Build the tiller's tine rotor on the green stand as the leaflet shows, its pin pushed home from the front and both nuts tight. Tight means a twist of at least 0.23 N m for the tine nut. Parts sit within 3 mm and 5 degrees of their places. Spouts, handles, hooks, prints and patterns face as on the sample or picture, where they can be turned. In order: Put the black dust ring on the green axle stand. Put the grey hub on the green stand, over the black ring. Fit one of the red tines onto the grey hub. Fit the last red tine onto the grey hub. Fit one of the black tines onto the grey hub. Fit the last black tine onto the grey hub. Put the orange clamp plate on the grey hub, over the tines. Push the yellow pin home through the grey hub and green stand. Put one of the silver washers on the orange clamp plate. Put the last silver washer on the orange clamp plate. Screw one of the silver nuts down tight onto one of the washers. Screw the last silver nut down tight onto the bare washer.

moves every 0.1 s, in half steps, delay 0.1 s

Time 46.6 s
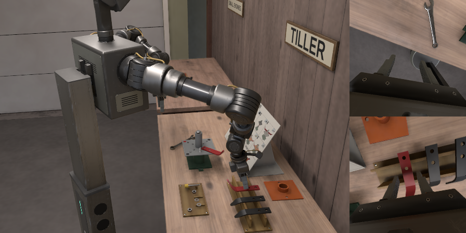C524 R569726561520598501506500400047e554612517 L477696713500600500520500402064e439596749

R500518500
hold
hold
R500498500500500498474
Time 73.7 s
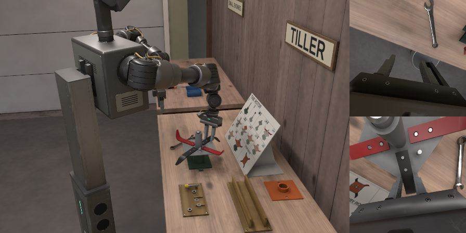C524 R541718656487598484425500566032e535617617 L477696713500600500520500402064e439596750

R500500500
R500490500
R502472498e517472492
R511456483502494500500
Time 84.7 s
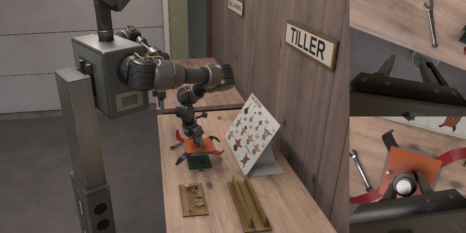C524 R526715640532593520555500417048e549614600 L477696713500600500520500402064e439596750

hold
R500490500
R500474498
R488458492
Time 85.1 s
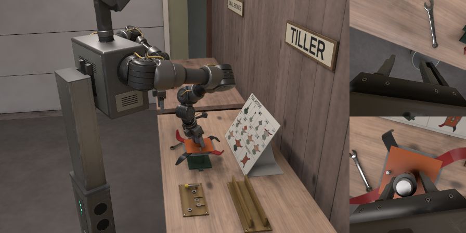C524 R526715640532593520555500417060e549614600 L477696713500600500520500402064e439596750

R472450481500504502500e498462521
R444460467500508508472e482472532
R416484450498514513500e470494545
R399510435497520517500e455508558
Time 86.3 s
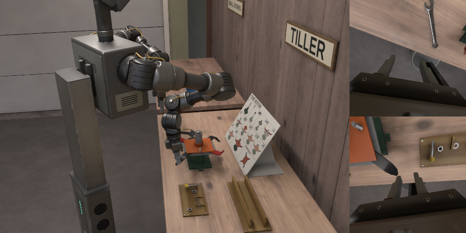C524 R499717599508600505516504401032e550623591 L477696713500600500520500402064e439596750

R535546421494518511500e520534310
R524550446495512507500e497540356
R513546473e487534417
R503532493
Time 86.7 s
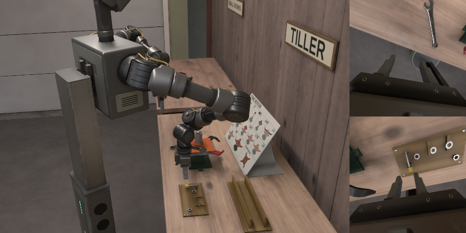C524 R506726582500600500503500400032e556630554 L477696713500600500520500402064e439596750

R500516502
hold
hold
hold
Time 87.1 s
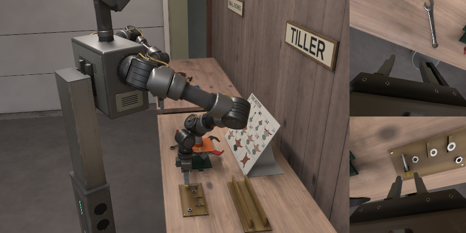C524 R506730581500600500502500400032e554633550 L477696713500600500520500402064e439596750

R498510498500498500500
R498522498500494500500
R498532498500494500500
R498534500500496500500
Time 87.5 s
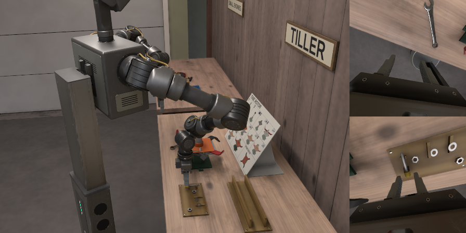C524 R506732581500600500504500400032e554634549 L477696713500600500520500402064e439596750

R498530500
R500522500
R500512498
hold
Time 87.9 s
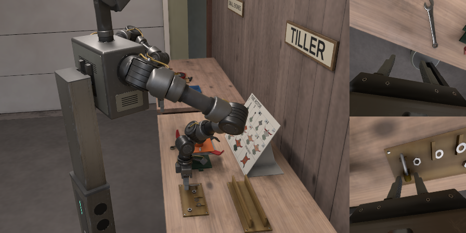C524 R506738581500600500506500400032e552638548 L477696713500600500520500402064e439596750

R500500500
R500500500500500500468
hold
hold
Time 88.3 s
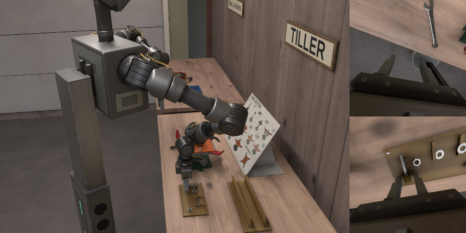C524 R506739580500600500506500400029e551638547 L477696713500600500520500402064e439596750

hold
hold
hold
R500482500
R499462504
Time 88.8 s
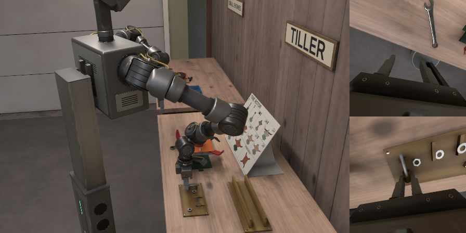C524 R506739580500600500506500400017e551638547 L477696713500600500520500402064e439596750

R499440515
R496428529e521460561
R493420557e521450600
R490420580e512446628
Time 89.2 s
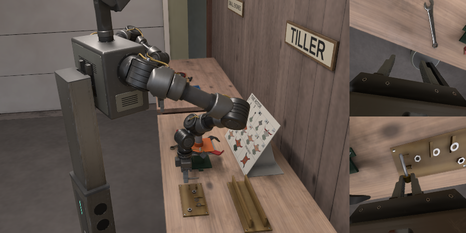C524 R506728583500600501506501400017e555632553 L477696713500600500520500402064e439596750

R488426599e500444639
R488436609e490444633
R487444615e484444620
R487452615e477448605
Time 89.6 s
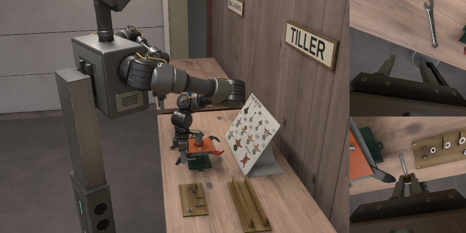C524 R504714602500600500506500400017e556621579 L477696713500600500520500402064e439596750

R487456615e471440600
R490464612e468436592
R496476601e471452569
R503490585
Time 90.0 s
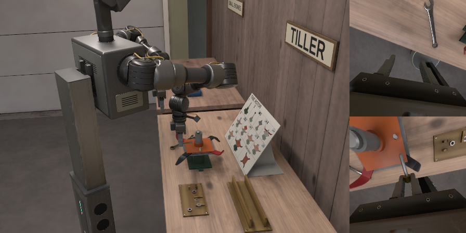C524 R502705625500600500506500400017e550609600 L477696713500600500520500402064e439596750

R509508555
R513520526
R511518506
hold
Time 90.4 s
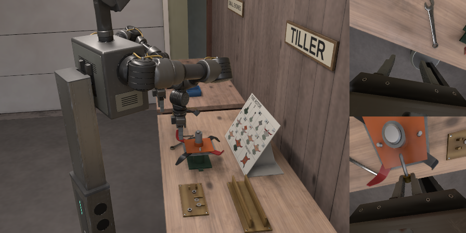C524 R503705638500600499506499400017e547608606 L477696713500600500520500402064e439596750

R500500500
hold
hold
hold
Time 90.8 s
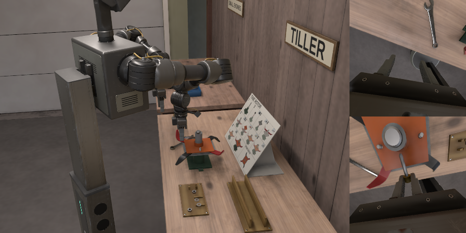C524 R504706638500600500506500400017e547609606 L477696713500600500520500402064e439596750

R506500499
R512500500
R516498501
R518498500
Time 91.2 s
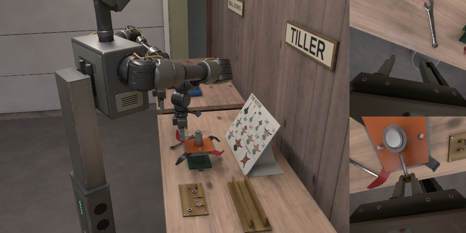C524 R505706638500600500506500400017e547608605 L477696713500600500520500402064e439596750

R519500502
R523500501
R527500503
R529502502
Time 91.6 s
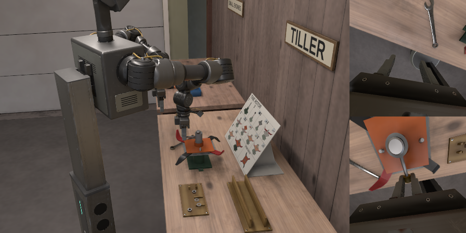C524 R508706638499600500506500400017e549608602 L476696713500600500520500402064e439596750

R523502501
hold
hold
hold
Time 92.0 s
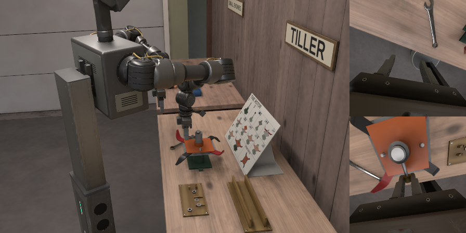C524 R510706638499600500506500400017e549607602 L477696713500600500520500402064e439596750

R518502500
R529502502
R537502503
R539502502
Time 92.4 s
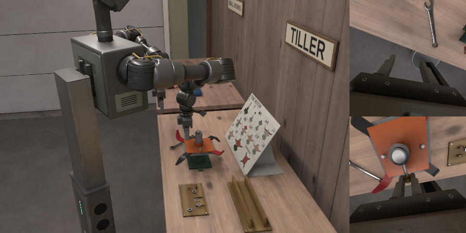C524 R511706638499600500506500400017e550607601 L477696713500600500520500402064e439596750

R539502502
R539502502
R537502503
R531502502
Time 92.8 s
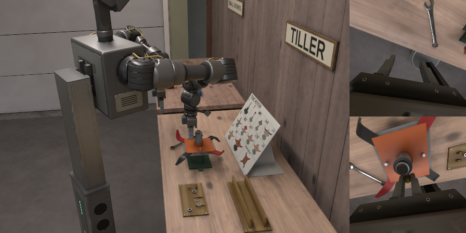C524 R517706639499600500506500400017e551606598 L477696713500600500520500402064e439596750

R523502501
hold
hold
R508502500
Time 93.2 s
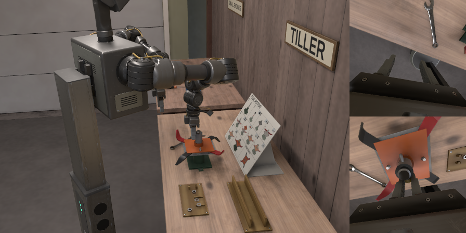C524 R519706639499600500506500400017e552606597 L477696713500600500520500402064e439596750

R502502500
R500502500
hold
hold
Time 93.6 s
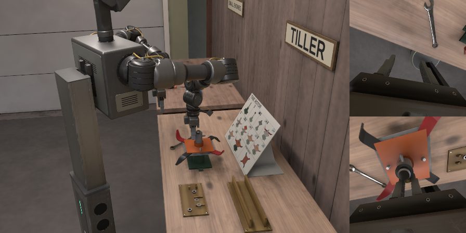C524 R519706639500600500506500400017e552606598 L477696713500600500520500402064e439596750

hold
R500502498500502500514
hold
R500502498500500500500
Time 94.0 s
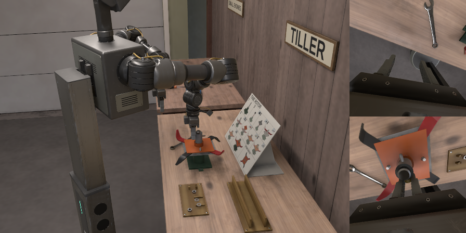C524 R519706639500600500506500400017e552606598 L477696713500600500520500402064e439596750

hold
hold
hold
R498490500
R500472500
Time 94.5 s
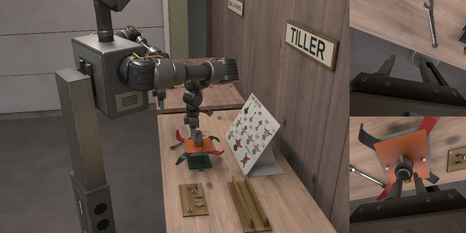C524 R519706639500600500506500400031e552606598 L477696713500600500520500402064e439596750

R497456486e509460494
R490452461
R479470427
R473500397
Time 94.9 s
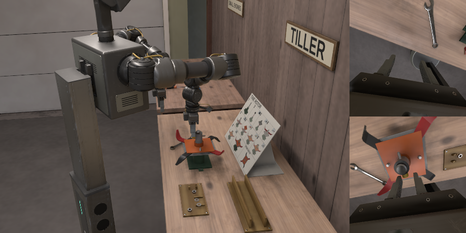C524 R517698634500600500506500400031e555599594 L477696713500600500520500402064e439596750

R469526380
R470538375
R477540376
R483542375
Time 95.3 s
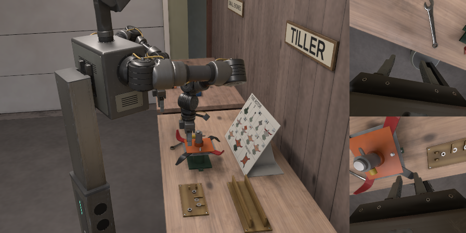C524 R512702613500600500506500400031e558605584 L477696713500600500520500402064e439596750

R490544373e515552395
R501544375
R513544375e499552327
R523544375e483542295
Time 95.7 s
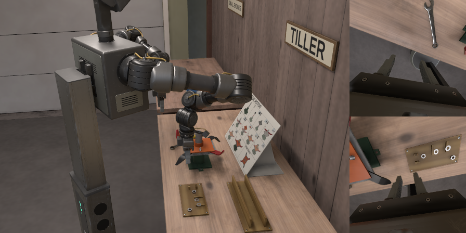C524 R509710588500600500506500400031e560616563 L477696713500600500520500402064e439596750

R528544376e465520291
R531548381e450500306
R529554394e443494334
R527556413e446494378
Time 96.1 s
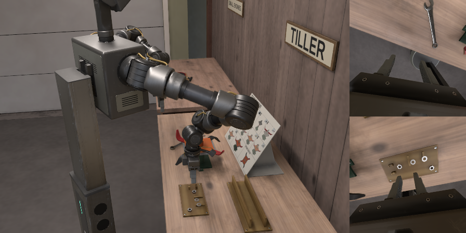C524 R515721560500600500505500400031e550621515 L477696713500600500520500402064e439596750

R519554441e461504430
R510550469e480512471
R502536491
R500518500
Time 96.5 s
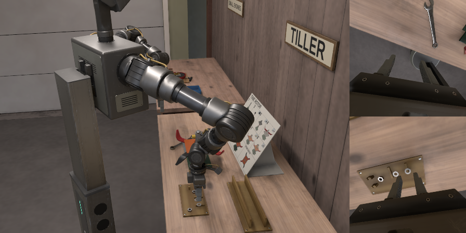C524 R518731549500600500505500400031e545622506 L477696713500600500520500402064e439596750

hold
hold
hold
R500512500
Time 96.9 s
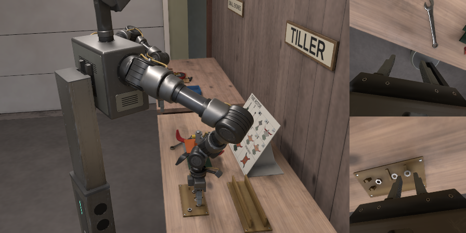C524 R518733549500600500506500400031e545623506 L477696713500600500520500402064e439596750

R500526502
R500532502
R500526502
R498514500
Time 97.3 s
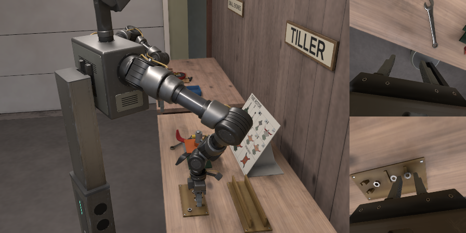C524 R518738549500600500506500400031e545626508 L477696713500600500520500402064e439596750

hold
hold
R500500500500500500485
hold
hold
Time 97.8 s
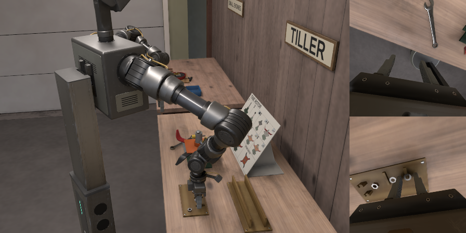C524 R518740549500600500506500400031e544627508 L477696713500600500520500402064e439596750

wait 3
R500500500500500500495
hold
hold
R500482502
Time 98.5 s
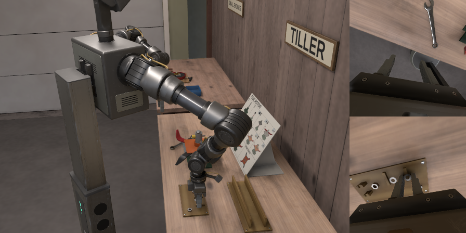C524 R518740549500600500506500400019e544627508 L477696713500600500520500402064e439596750

R500464508
R502450530500494500500
R505444554500488500500
R509442584500478500500
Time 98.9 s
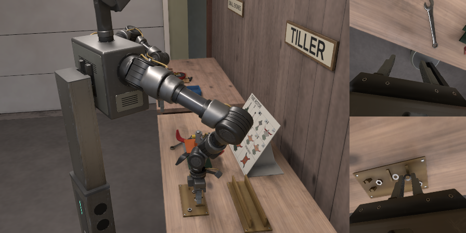C524 R518732553500600500508500400019e547623511 L477696713500600500520500402064e439596750

R511446602498470500500e554488615
R512450616498464500500e554486642
R512452618498462500500e544480644
R510456618500458500500e531476639
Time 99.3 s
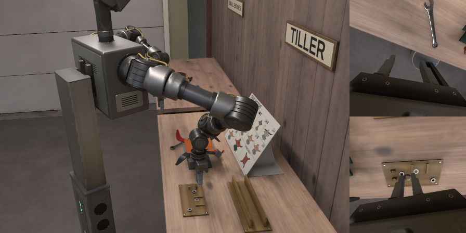C524 R521721574500600500529500404019e558620536 L477696713500600500520500402064e439596750

R510458616500458500500
R512460618500458500500
R512460620500458500500
R512464620500462498500
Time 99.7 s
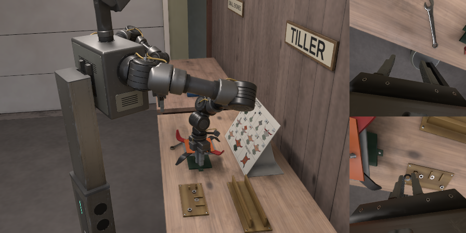C524 R523714595500600500553500415019e561616555 L477696713500600500520500402064e439596750

R510470616500468500500
R509484604502474500500
R507500586502480500500
R505518552
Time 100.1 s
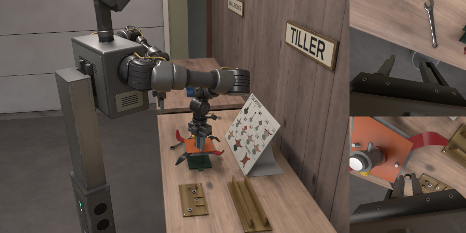C524 R526708618500600500571500430019e559611576 L477696713500600500520500402064e439596750

R503526524500496500500
R501522504
hold
hold
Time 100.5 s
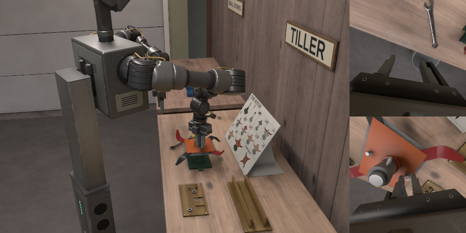C524 R526712626500600500575500434019e557614582 L477696713500600500520500402064e439596750

hold
hold
R500510500
R500520500
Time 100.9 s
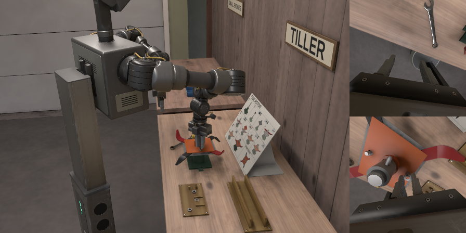C524 R526712626500600500575500434019e557614582 L477696713500600500520500402064e439596750

R500524500
R500522500
hold
hold
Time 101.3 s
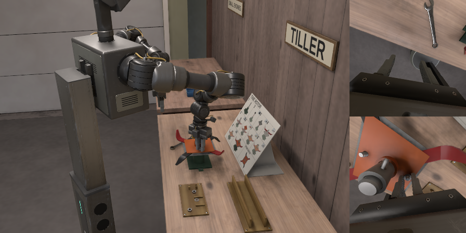C524 R526717626500600500575500434019e556617582 L477696713500600500520500402064e439596750

R500500500
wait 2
R500500500500500500510
R500500500500500500506
hold
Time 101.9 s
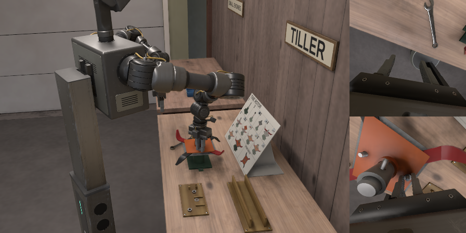C524 R526717626500600500575500434020e556617582 L477696713500600500520500402064e439596750

hold
R500490500
R500474500e505478503
R497462484500508500500e511470492
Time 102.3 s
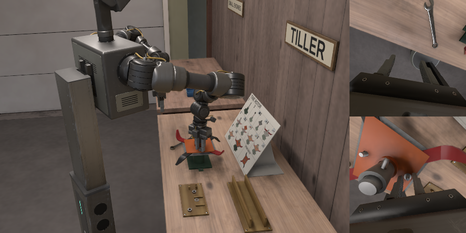C524 R526715626500600500575500434025e556617582 L477696713500600500520500402064e439596750

R493462456500522500500e516474468
R491478426500544500504e519492441
R489498408500566500500e515510425
R486516403500584500500e510526420
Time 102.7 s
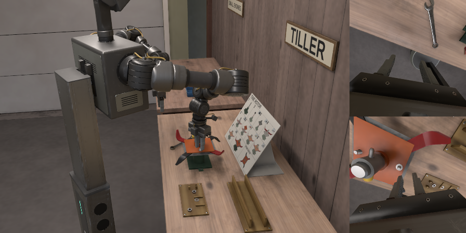C524 R525710613500600500553500415027e560613572 L477696713500600500520500402064e439596750

R487522409500592500500e506528419
R489524415500596500500e502528420
R489524418500598500500e498528419
R488524421500598500500e494526420
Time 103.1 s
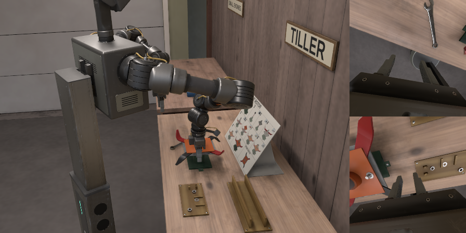C524 R522714597501600500498500400029e560617559 L477696713500600500520500402064e439596750

R488526421500600502500e489522418
R488528421500598502500
R489530418500598500500
R489532417500596500500
